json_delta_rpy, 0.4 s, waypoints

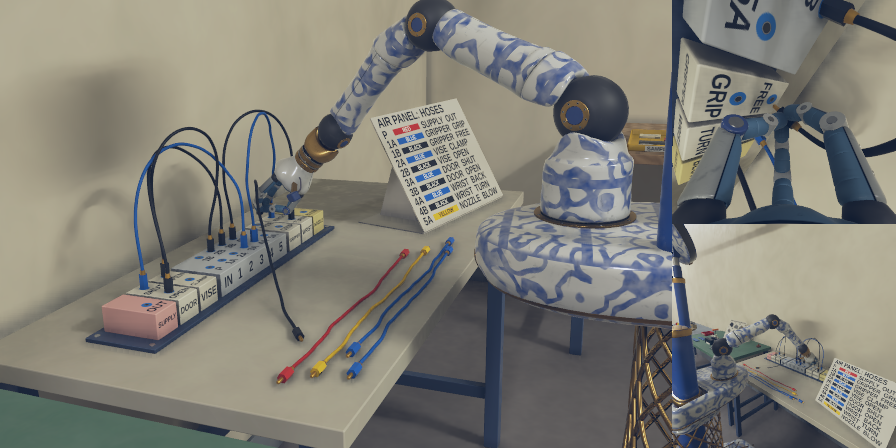R 731 -278 99, 71 -8 -70, 69 -8 71, 2, tips 0 -4 141, 12 1 144, -10 3 144. Base. Camera 110 1279 530, 27 -92 -27, -96 -27 -3

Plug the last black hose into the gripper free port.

{"arm": {"position": {"x": 1.7, "y": -1.4, "z": -0.4}, "rotation": {"roll": -0.1, "pitch": -0.1, "yaw": 0.0}, "grip": 0.06, "thumb": {"thumb_x": 0.0, "thumb_y": 10.3, "thumb_z": -6.7}, "index": {"index_x": -24.7, "index_y": -9.2, "index_z": -17.3}, "middle": {"middle_x": 23.6, "middle_y": -10.5, "middle_z": -17.2}}}
